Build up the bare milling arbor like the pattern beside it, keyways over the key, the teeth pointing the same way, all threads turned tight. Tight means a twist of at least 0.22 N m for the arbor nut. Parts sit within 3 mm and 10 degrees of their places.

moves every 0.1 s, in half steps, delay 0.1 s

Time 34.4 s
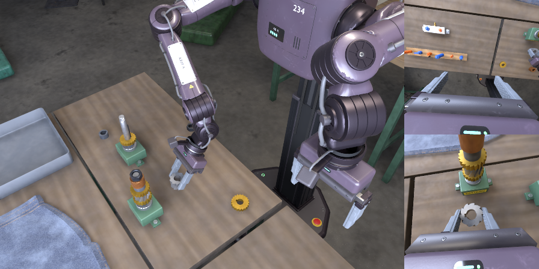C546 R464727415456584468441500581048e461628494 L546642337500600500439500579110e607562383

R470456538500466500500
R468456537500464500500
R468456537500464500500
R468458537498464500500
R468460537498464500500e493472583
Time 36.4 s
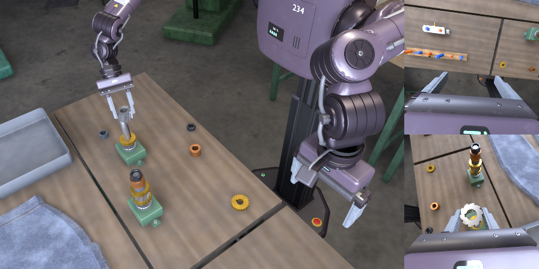C546 R422695459524584451410500456048e457606545 L546641337500600500439500579110e607562383

R481502526500482500500
R492500515500490502500
hold
hold
R504498501500500500500
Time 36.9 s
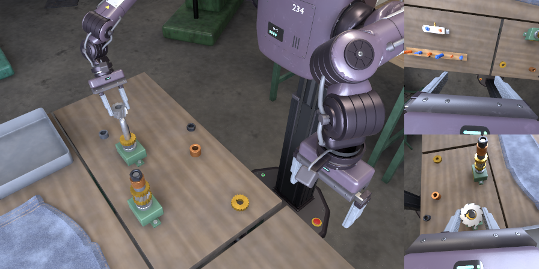C546 R419696462528584453414499448048e457606542 L546641337500600500439500579110e607562383

hold
R502506500
R502514500
R504522501
R504526501
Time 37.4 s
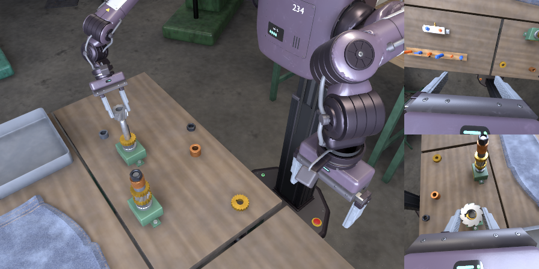C546 R419699462528584453415500448048e456607541 L546642337500600500439500579110e607562383

R503536503
R501542502
R501554504
R501558504
R501558504
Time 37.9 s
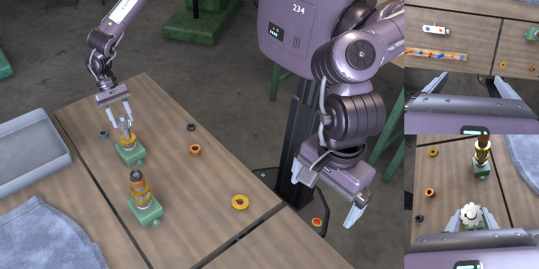C546 R420713462528584453415500448048e455614537 L546642337500600500439500579110e607562383

R501554504500500500500
R501544504
R501530504
R501520504
R501514504
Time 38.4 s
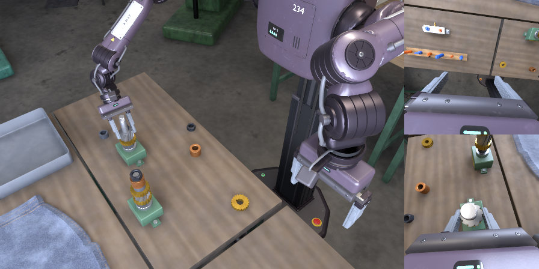C546 R420724462529584453415500448048e455621533 L546642337500600500439500579110e607562383

hold
R501502504
hold
hold
R501498502
hold
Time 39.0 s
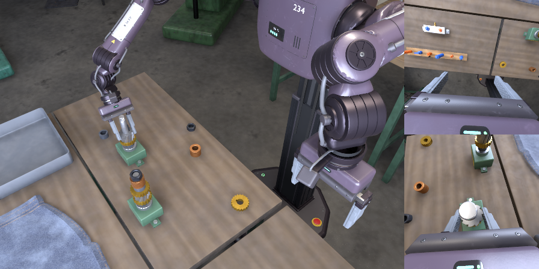C546 R420725462528584453415500448048e455621533 L546642337500600500439500579110e607562383

hold
hold
R501496502
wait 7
R501498502500500500526
hold
hold
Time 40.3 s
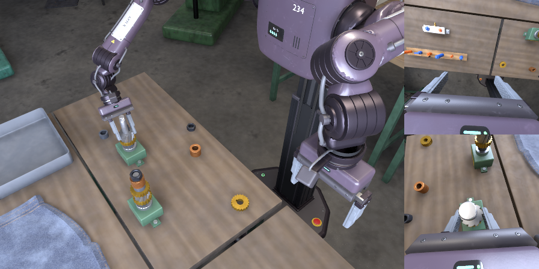C546 R420725462528584454415500448049e454621533 L546642337500600500439500579110e607562383

hold
R504498501
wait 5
R504498501
hold
hold
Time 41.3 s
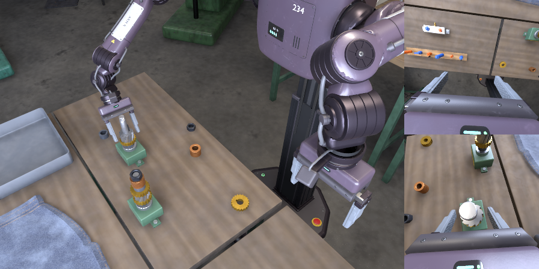C546 R420725462529584454415500448074e455621533 L546642337500600500439500579110e607562383

R504478501500498500500
R506454500500496500500
R512430495500496500500
R524416487500494500500
R543418478500494500500
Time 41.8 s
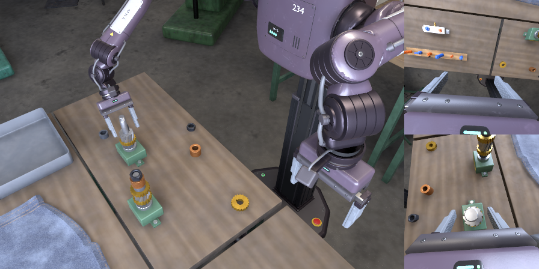C546 R422713461530584454416500445074e455613537 L546642337500600500439500579110e607562383

R560430468500494500500
R570450458500494500500
R580470452500492500500
R585488451500492500500
R583500449500494500504
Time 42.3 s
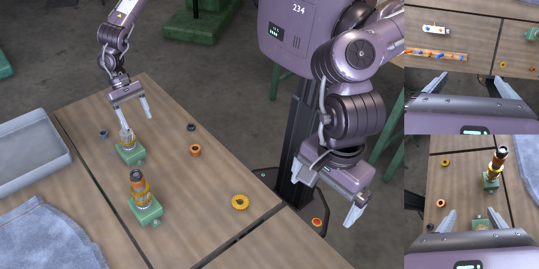C546 R440699450532584456420500440074e456608540 L546642337500600500439500579110e607562383

R585512449500494498500
R585520451500494498507
R582524453498494500500
R582528453498494500500
R580532452500494500500e491514444
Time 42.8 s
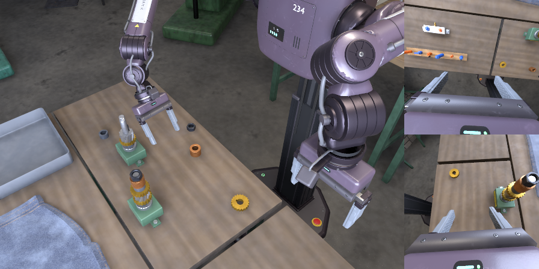C546 R463704437535584458424500436081e454612531 L546642337500600500439500579110e607562383

R578536454500494500503
R577540456500494500500
R578540454498494500500
R575542455498494501500
R573544457500494502500
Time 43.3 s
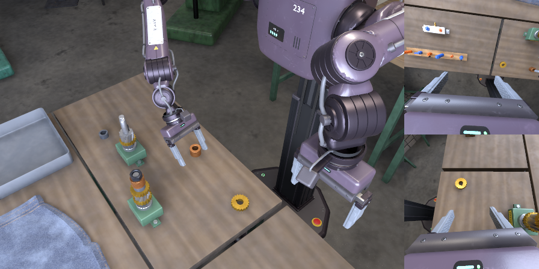C546 R486716423538584461428500431084e455619515 L546642337500600500439500579110e607562383

R572546459500494500500
R572548459498494500500
R572552460498494500500
R569552462500494500500
R565554463500494500500
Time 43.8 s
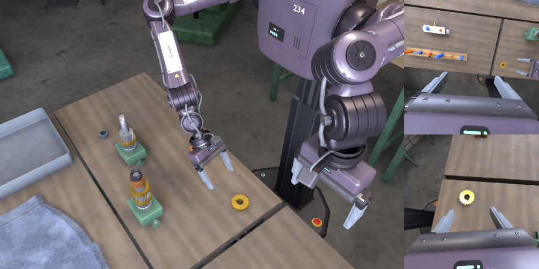C546 R506730411540584463432500427084e461631496 L546642337500600500439500579110e607562383

R558552467500494502500
R543544476498494501500
R526532486
R511516497500500500500
R503504503
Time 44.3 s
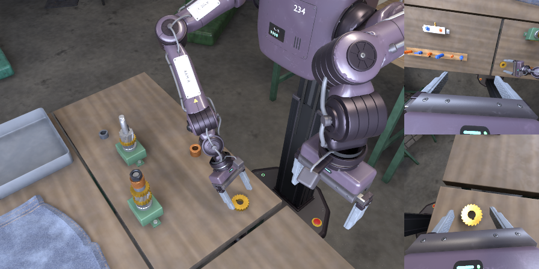C546 R518742404542584465435500424084e469639487 L546642337500600500439500579110e607562383

hold
hold
R500498502
hold
R498498501
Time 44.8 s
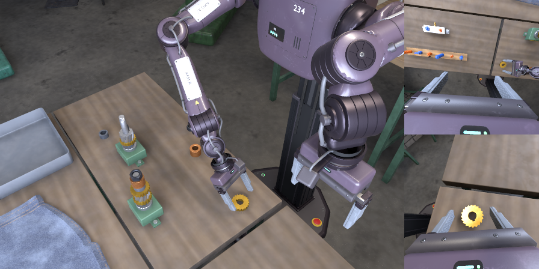C546 R518742404541584465435500424084e469639487 L546642337500600500439500579110e607562383

R497498503
hold
hold
hold
R501512504
R501524504
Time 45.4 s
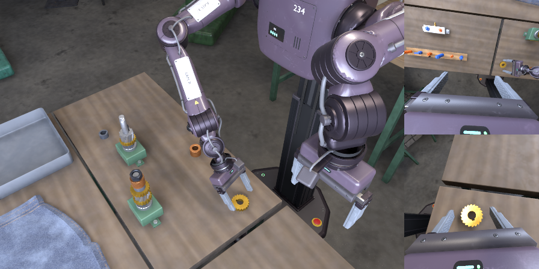C546 R518743404541584465435500424084e469640487 L546642337500600500439500579110e607562383

R501526502
R501520502
R500512502
hold
hold
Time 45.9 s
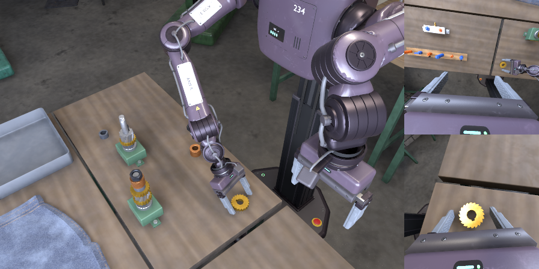C546 R518748404542584465435500424084e471643486 L546642337500600500439500579110e607562383

R501498504500500500462
hold
hold
hold
hold
hold
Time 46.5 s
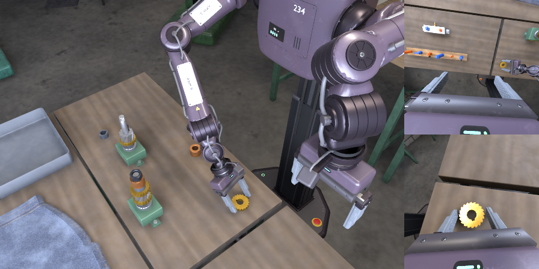C546 R518748404542584465435500424058e471643486 L546642337500600500439500579110e607562383

hold
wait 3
R492478506500510500500
R480456514498520500500
R465446522498528500500
R453444531500536500500
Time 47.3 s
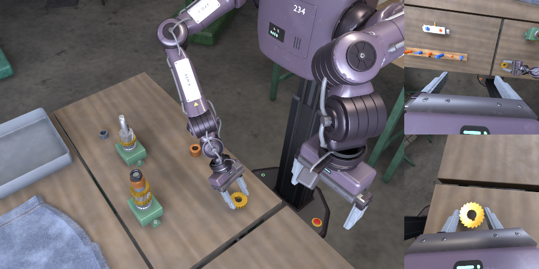C546 R515743406538584460428500431058e465639493 L546642337500600500439500579110e607562383

R446444534500538500500
R444448535500536500500
R443452537500536500500
R441456537498536500500e482476562
R441458539498536500500e485472560
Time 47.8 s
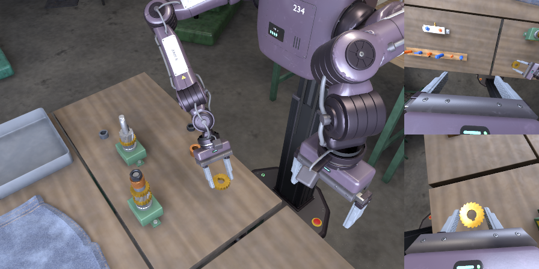C546 R499728415521584450408500461058e457632512 L546642337500600500439500579110e607562383

R440458541500538500500e490476557
R438460540500538500500
R436462540500536500500
R438462540500536500500
R438462540500536500500
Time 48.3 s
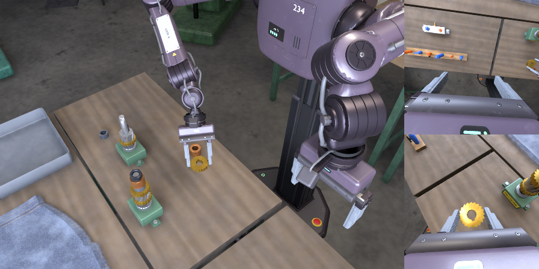C546 R481718425502584445400500496058e455626529 L546642337500600500439500579110e607562383

R436464540500536500500
R436466542500538500500
R435468543500538500500
R436466542500536500500
R436468542500536500500
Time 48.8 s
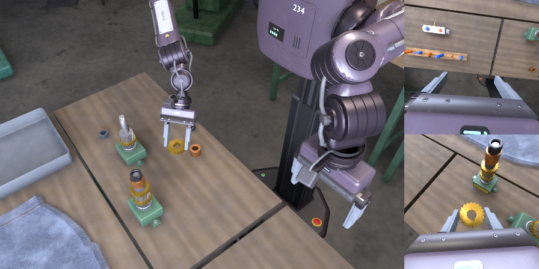C546 R463708436483584448405500532058e456622542 L546642337500600500439500579110e607562383

R436470542500536500500e507482520
R435472543500538500500e506482518
R433472545500538500500e506486518
R433474543500536500500
R435476543500536502500
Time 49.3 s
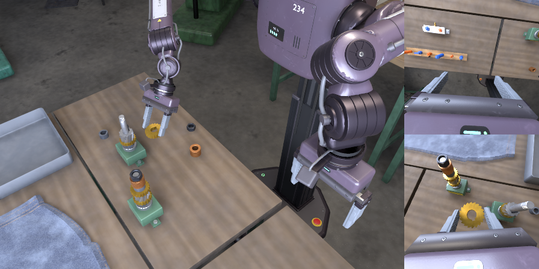C546 R444701447466584458423501563058e458618549 L546642337500600500439500579110e607562383

R435478545501538502500
R432482547502538500500
R433486545500536500500
R435494543500534500500
R450500535500528500500
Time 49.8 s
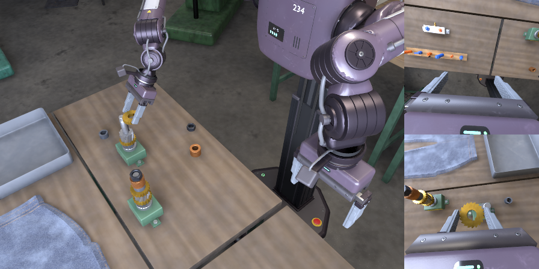C546 R424696459453584473450500586058e458617551 L546642337500600500439500579110e607562383

R465504524500520500500
R484502513500510502500
R499498506
hold
R504498501500500500500
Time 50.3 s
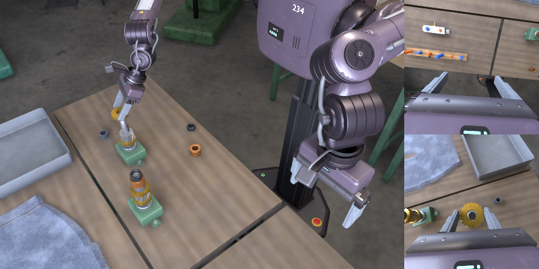C546 R417697463450584479461500592058e458617550 L546642337500600500439500579110e607562383

hold
R502506500
R502514500
R503520503e498502491
R503526503e496500491
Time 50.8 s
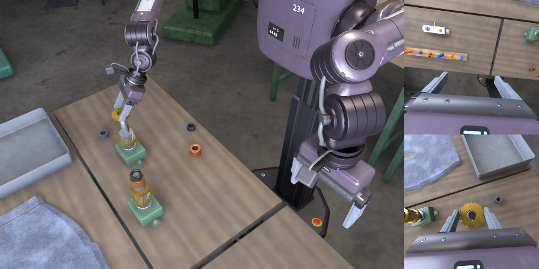C546 R417700463450584479461500592058e458618550 L546642337500600500439500579110e607562383

R502534500e497510487
R501542502
R501548502
R501548502
R501542502
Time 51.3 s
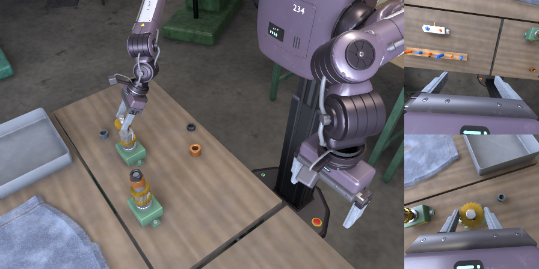C546 R417712463450584479461500592058e458622547 L546642337500600500439500579110e607562383

R501530502
R501518502
R501512502
R501506502
hold
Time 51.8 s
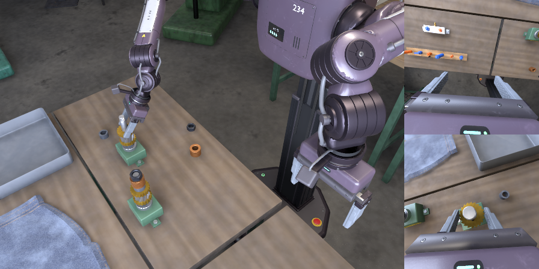C546 R417718463450584479461500592058e457624546 L546642337500600500439500579110e607562383

hold
R501498502
hold
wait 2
R500500502500500500526
hold
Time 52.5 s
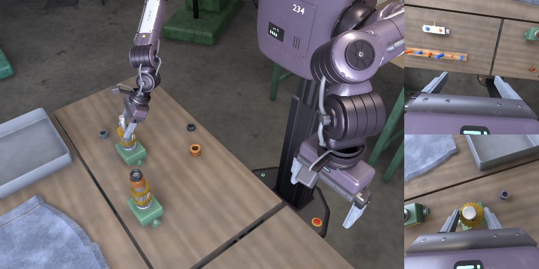C546 R417718463450584479461500592058e457624546 L546642337500600500439500579110e607562383

hold
hold
hold
R502498500
hold
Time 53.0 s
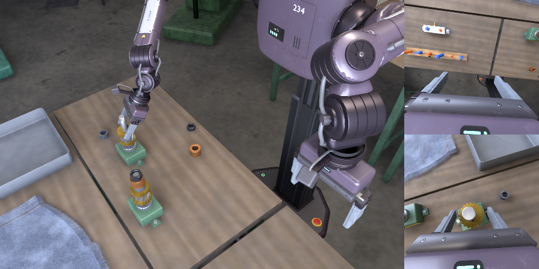C546 R417719463450584479461500592084e457624546 L546642337500600500439500579110e606562383

hold
hold
hold
hold
hold
hold
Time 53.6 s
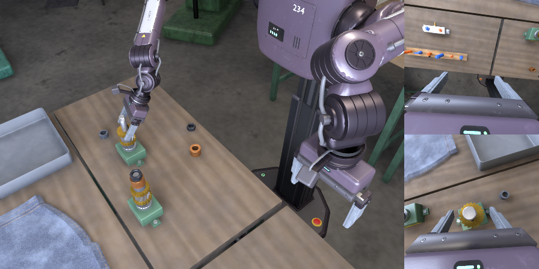C546 R417718463450584479461500592084e457624546 L546642337500600500439500579110e607562383

R504500501
hold
hold
hold
R521490516
R540480531
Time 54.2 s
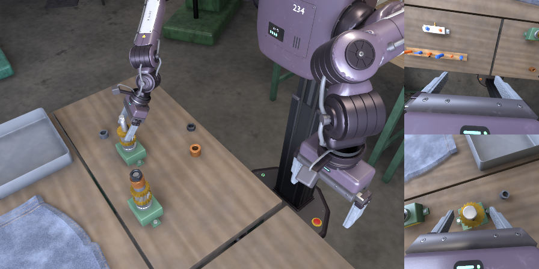C546 R419718464450584479461500592084e458624547 L546642337500600500439500579110e607562383

R546470553
R539468574500498500494
R506478584
R469494583500498500483
R439512569
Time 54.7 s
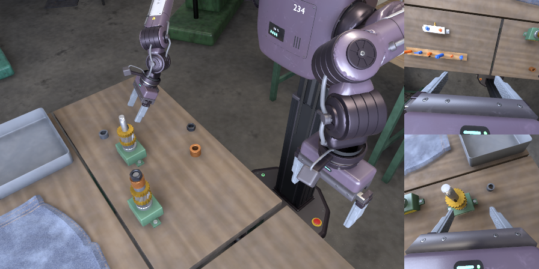C546 R423712483450584478460500592082e467620567 L546641337500600500439500579110e607562383

R421528552500498500478
R415540532500498500500
R417546518500496500500
R422554505e468518448
R429560494e461520432
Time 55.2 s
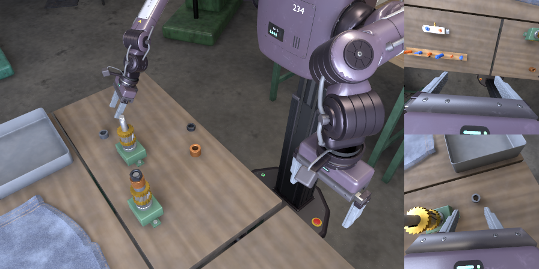C546 R399724491451584477458500591060e465623563 L545642337500600500439500579110e606562383

R438564482500498500500
R449564473
R468554473
R483536477500500502500
R495516488
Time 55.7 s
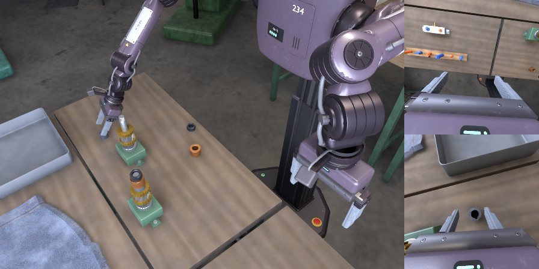C546 R386740485451584477456500590060e459632545 L545642337500600500439500579110e607562383

hold
R504498501
hold
R502498500
R500484508
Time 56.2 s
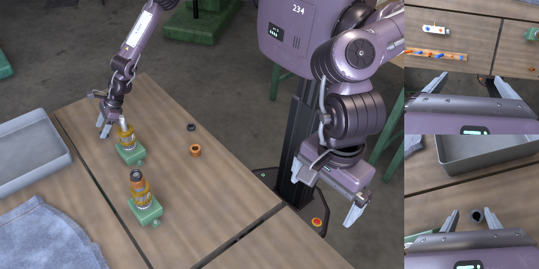C546 R386740484451584477457500590060e458632545 L546641337500600500439500579110e607562383

R500474516
R500492516
R501516511
R501518504500498500500
hold
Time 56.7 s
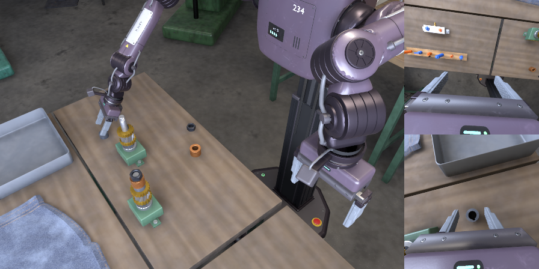C546 R386740487451584476456500590060e459632546 L546641337500600500439500579110e607562383

hold
hold
hold
hold
hold
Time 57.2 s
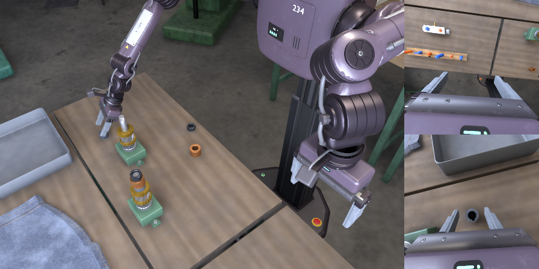C546 R386740487451584476456500590060e459632546 L546641337500600500439500579110e607562383

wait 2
R504512499
R504528499
R502532500
R502528500
R504516501
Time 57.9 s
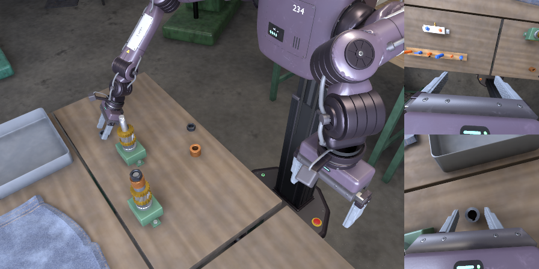C546 R386746487451584476456500590060e459636543 L546642337500600500439500579110e607562383

hold
hold
R502496500500500500462
hold
hold
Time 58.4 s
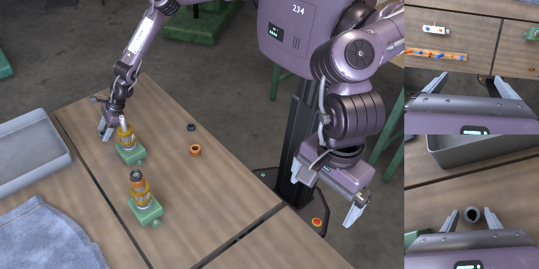C546 R386748487451584476456500590060e459636543 L546641337500600500439500579110e607562383

hold
hold
hold
hold
hold
R501476502
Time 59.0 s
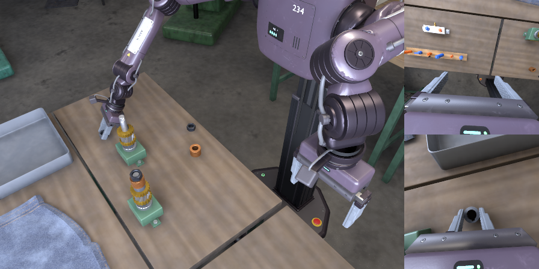C546 R386748487451584476456500590035e459636542 L546642337500600500439500579110e607562383

R502450500500502500500
R507428496
R517414490500502500500
R522408485
R528410480500502500500
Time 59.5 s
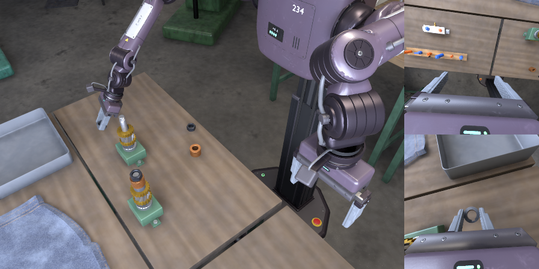C546 R389729485451584477457500590035e460626552 L546641337500600500439500579110e607562383

R533412475500504500500e504466517
R538416471e501466511
R541418467500502500500
R546424464500502500500
R552430459500502500500
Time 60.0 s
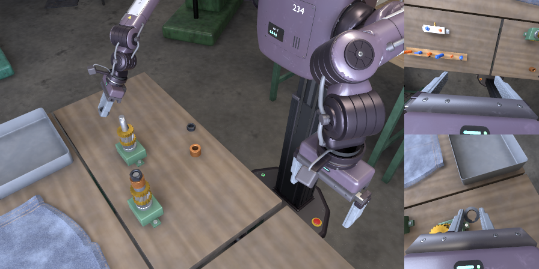C546 R400706477450584478459500591035e461618557 L546642337500600500439500579110e607562383

R556440457500504500500
R562456452
R562472450500502500500
R552490459
R536502472
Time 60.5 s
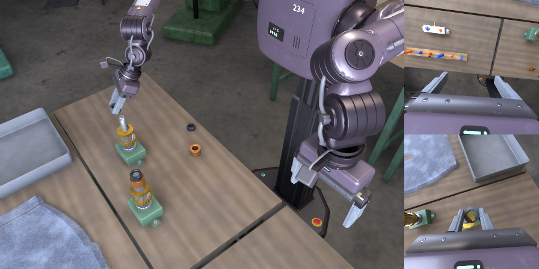C546 R415695465449584479462500592035e459616551 L546642337500600500439500579110e607562383

R520506486
hold
hold
hold
hold
